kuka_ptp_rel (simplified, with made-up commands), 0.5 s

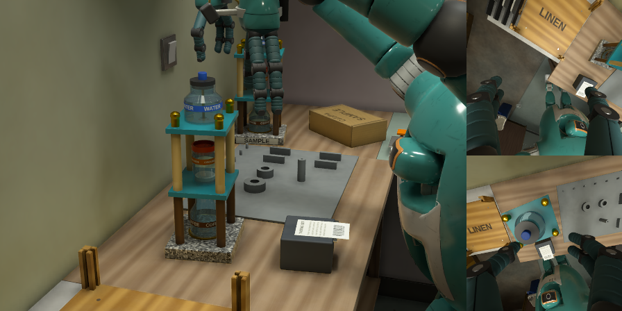R joints 141 63 -100 65 -58 110 -23, 504 -264 445, 0 -1 -100, -60 -80 1, 76, tips 0 -47 145, 12 46 146, -12 46 146. L joints 138 56 -85 62 -61 115 -48, 492 187 468, 0 0 -100, 0 -100 0, 126, tips 0 75 145, 12 -74 147, -12 -74 147. Torso joints 462. Base. Camera 671 1088 703, -14 -93 -34, -99 16 -1

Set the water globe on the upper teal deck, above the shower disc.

R: PTP_REL {A1 1.29, A2 15.44, A3 0.36, A4 17.55, A5 -1.45, A6 -0.38, A7 2.46}
R: GRIP(76.6)
L: PTP_REL {A1 -0.12, A2 0.06, A3 -0.01, A4 -0.09, A5 -0.05, A6 -0.02, A7 -0.19}
